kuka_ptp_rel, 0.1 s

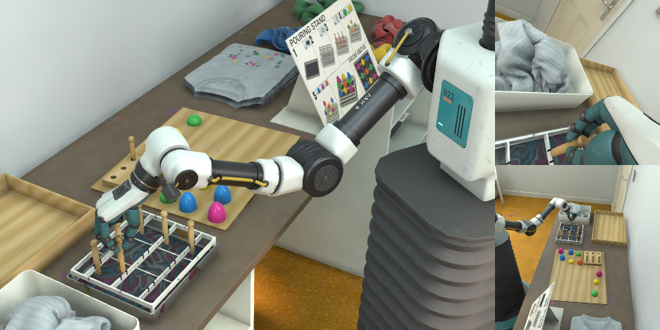R joints 49 -4 66 -9 -73 8, 689 -208 127, 5 -1 -100, 99 -12 5, 3, tips 15 37 124, 24 54 124, 7 56 126, -10 43 56, -22 42 51. Torso joints 340. Base. Camera 921 855 1025, -36 -75 -56, -90 43 0

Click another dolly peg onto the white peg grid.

PTP_REL {A1 -0.28, A2 -0.08, A3 0.38, A4 0.00, A5 0.18, A6 -0.90}
GRIP(0.0)
